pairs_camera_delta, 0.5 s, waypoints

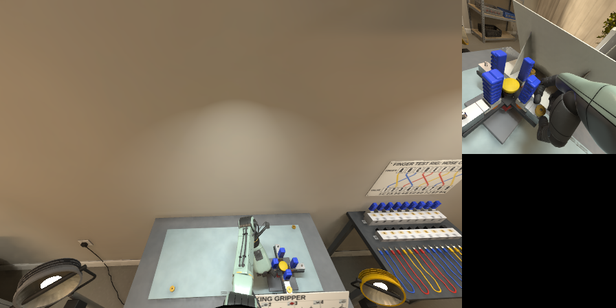R 168 574 842, 17 76 62, 27 57 -77, 8, tips 8 37 129, 37 73 131, 8 54 81, -13 50 72. Base. Camera 1071, 0 -80 -60

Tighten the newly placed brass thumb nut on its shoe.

position x=+0 y=+0 z=+0 grip=-8 thumb thumb_x=+8 thumb_y=+9 thumb_z=-2 index index_x=-5 index_y=-10 index_z=-3 middle middle_x=+0 middle_y=+0 middle_z=+1 ring ring_x=+0 ring_y=+0 ring_z=+2 | base forward=+0 left=+0 turn_left=+0.0
